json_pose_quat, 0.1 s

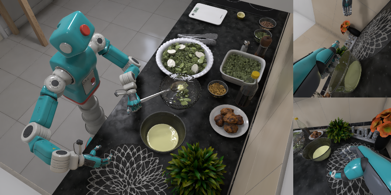R 385 -286 1100, 0 86 -50, 97 -13 -23, 41, tips 10 6 82, 14 56 82, 3 56 82, -8 56 81, -18 58 72. L 373 -52 1016, 42 -34 -84, -54 65 -54, 0, tips 36 -66 51, 15 -31 37, 3 -30 35, -8 -28 32, -20 -28 31. Camera 719 -502 1936, -31 49 -82, 88 48 -4
{"right": {"position": [0.385, -0.286, 1.100], "rotation": [0.396, -0.689, -0.526, -0.303], "gripper": 0.041, "thumb": [0.010, 0.006, 0.082], "index": [0.014, 0.056, 0.082], "middle": [0.003, 0.056, 0.082], "ring": [-0.008, 0.056, 0.081], "little": [-0.018, 0.058, 0.072]}, "left": {"position": [0.373, -0.052, 1.016], "rotation": [0.142, -0.342, 0.896, -0.245], "gripper": 0.000, "thumb": [0.036, -0.066, 0.051], "index": [0.015, -0.031, 0.037], "middle": [0.003, -0.030, 0.035], "ring": [-0.008, -0.028, 0.032], "little": [-0.020, -0.028, 0.031]}}

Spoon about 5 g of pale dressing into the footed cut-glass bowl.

{"right": {"thumb": [0.010, 0.005, 0.082], "index": [0.014, 0.055, 0.083]}, "left": {"rotation": [0.144, -0.341, 0.896, -0.244], "index": [0.015, -0.034, 0.036], "middle": [0.003, -0.033, 0.034], "ring": [-0.009, -0.031, 0.030], "little": [-0.020, -0.029, 0.030]}}
